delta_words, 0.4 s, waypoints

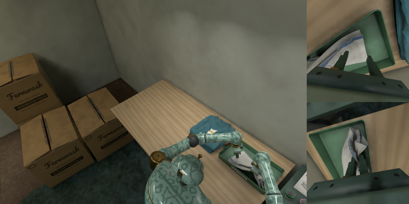R 520 1289 604, 10 99 9, -80 13 -59, 10. L 444 1312 773, 19 98 0, 13 -3 99, 55. Base. Camera 1428, -10 67 74, 99 14 0

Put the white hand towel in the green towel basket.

R right 0 tipaway 0 close 3 L right 18 down 12 away 13 tipnear 6 ccw 26 tipright 4
